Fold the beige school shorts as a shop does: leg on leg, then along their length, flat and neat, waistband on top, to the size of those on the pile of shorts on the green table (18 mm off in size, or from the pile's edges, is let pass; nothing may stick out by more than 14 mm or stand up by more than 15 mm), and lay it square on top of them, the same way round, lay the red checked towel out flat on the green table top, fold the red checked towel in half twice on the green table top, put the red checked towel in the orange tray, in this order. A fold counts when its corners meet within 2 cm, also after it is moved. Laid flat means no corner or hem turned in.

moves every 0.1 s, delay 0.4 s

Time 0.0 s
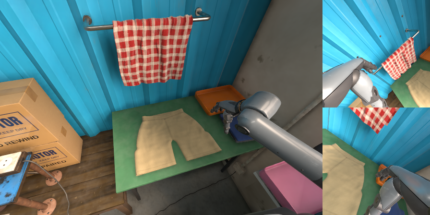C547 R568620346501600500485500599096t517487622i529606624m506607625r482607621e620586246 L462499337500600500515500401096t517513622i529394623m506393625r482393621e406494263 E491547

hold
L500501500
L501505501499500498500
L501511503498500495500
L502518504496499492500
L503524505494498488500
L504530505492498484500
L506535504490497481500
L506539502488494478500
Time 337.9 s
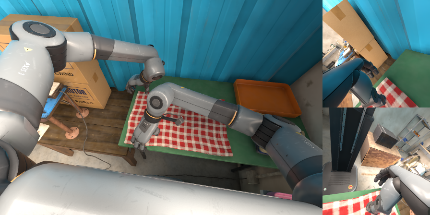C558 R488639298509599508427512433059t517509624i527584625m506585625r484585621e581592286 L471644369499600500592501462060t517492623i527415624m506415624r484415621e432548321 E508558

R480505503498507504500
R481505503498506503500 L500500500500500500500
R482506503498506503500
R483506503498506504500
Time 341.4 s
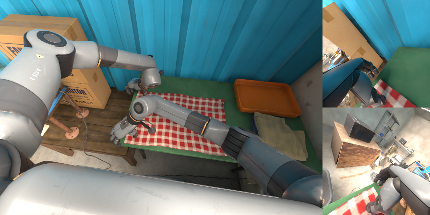C558 R461654304494600498409494459060t517508624i527584625m506585625r484585621e561602282 L467654373495600503586506450061t517492623i527415624m506415624r484415621e434553321 E508558

R491505501502499496500 L490505502496500494500t499495500
R490506501504498493500t500504500 L489506502495501492500
R490506501505498491500 L489507503495501491500
R490507501505498491500t500505500 L489507502494500491500t500496500
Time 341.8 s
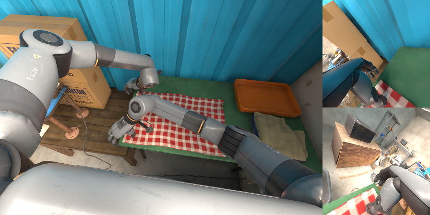C558 R458654305495600498410494457062t517506624i527584625m506585625r484585621e558601282 L465654373496600502586505450062t517494624i527415624m506415624r484415621e431553321 E508558

R490507500505498490500t499505500 L489507501493500490500t500495500
R490507500506498489500e477481512 L490507502493500489500
R491507501506498489500e476477513 L490507502494500489500
R492507502506499490500t500505501e475478510 L490506502494500490500
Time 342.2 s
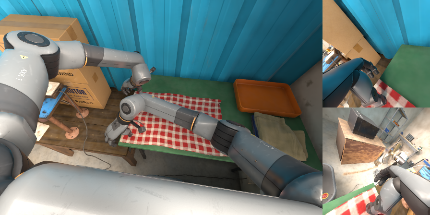C558 R454656305505600503411506455061t517507623i527584625m506585625r484585621e551598286 L462656374508600496586491449061t516493624i527415624m506415624r484415621e424553319 E508558

R492506501506499490500e474480506 L491506501494500490500
R493506501505499491500e475482502 L493506502495500491500
R495505501504499493500t500506500e481488499 L494505501495500492500t501496499
R497504501502499496500 L495505500496500493500
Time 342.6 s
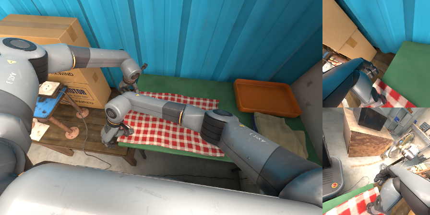C558 R451658305522597511415524454060t517507623i527584625m506585625r484585621e541590291 L458658374524596486583472451060t516492624i527415624m506415624r484415621e417555316 E508558

L497503501498500496500
R500502501500500500500t499507500 L498502501t500497500
hold
hold
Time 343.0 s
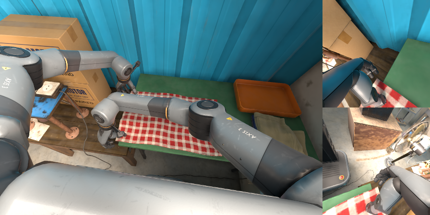C558 R448659306535592519420540456061t517507624i527584625m506585625r484585621e530582292 L456660375537590478578457454060t517491624i527415624m506415624r484415621e413558313 E508558

Rt499506499
Rt500502500i500497500m500497500r500497500 Lt500494500i500503500m500503500r500503500
Rt500499500i500495500m500495500r500495500 Li499505500m500505500r500505500
Rm500495500 Lt500499500i499505500m500505500
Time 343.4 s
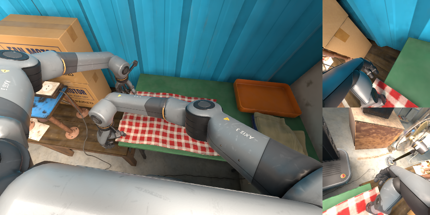C558 R448659306537591520421542456060t517508624i527584625m506585625r484585621e529581292 L455660375541588476576453455059t517491623i527415624m506415624r484415621e412559312 E508558

Ri500495500m500495500r500495500 Li500505500m500505500r500505500
Ri500495500m500494500r500495500 Li500505500m500505500r500505500
Ri500495500m500494500r500495500 Li500505500m500505500r500505500
Ri500495500m500494500r500494500 Li500505500m500505500r500505500
Ri500495500m500494500r500495500 Li500505500m500505500r500505500
Ri500495500m500494500r501494500 Li500505500m500505500r500505500
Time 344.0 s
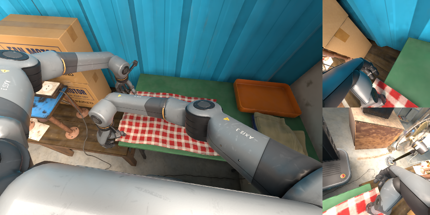C558 R448659306536591520421542456056t517507624i526579625m506579625r485579621e529581292 L456660375541588476576453455054t517491623i527421625m506421624r484420621e412559312 E508558

Ri500495500m500494500r501494500 Li500504500m500505500r500505500
Ri500495500m500494500r501494500 Li500504500m500505500r500505500
Ri500495500m500494500r501494500 Li500504500m500505500r500505500
Ri499495500m500494500r501494500 Li500504500m500505500r500505500
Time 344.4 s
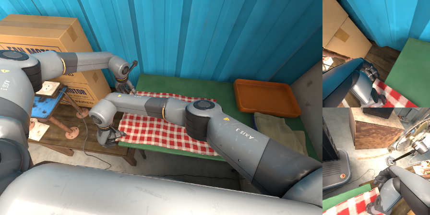C558 R448659306536591520421541456049t517506624i526573625m506571625r485573621e529581292 L455660375541588476576453455048t517491623i526427625m506427624r485426621e412559312 E508558

Ri499495500m500494500r501494500 Li500504500m500505500r500505500
Ri499494500m500494500r501494500 Li500504500m500505500r500505500
Ri499494500m500494500r501494500 Li500504500m500505500r500505500
Ri499494500m500494499r501494499 Li500505500m500505500r500505500
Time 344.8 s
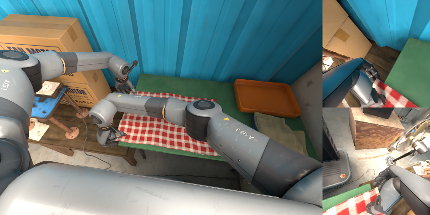C558 R448660306536591520421541456042t517506624i525567625m506564625r486565621e529582292 L455660375541588476576453455042t517491623i525432625m506433624r486433621e412559312 E508558

Ri499494500m500494499r501494499 Li500505500m500505500r500505500
Ri499494500m500494500r501494500 Li500505500m500505500r500505500
Ri499493500m500495500 Li500505500m500505500r500505500
Ri499493499m500496500r500495500 Li500505500m500505500r500505500
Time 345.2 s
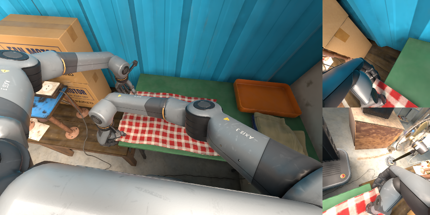C558 R448660306536591520421541456035t517506624i525560625m506557625r486558622e529582292 L455660375541588476576453455037t517491623i525437625m506439625r486439621e412559312 E508558

Rt501515500m500498499 Li500505500m500505500r500505500
Rt502529496i499489495m500495497 Li499505500m500505500r500505500
Rt503541492i499483492m500491495 Li499506500m500504500r500505500
Rt503541490i499482491 Lt500492500i500504499m500501499
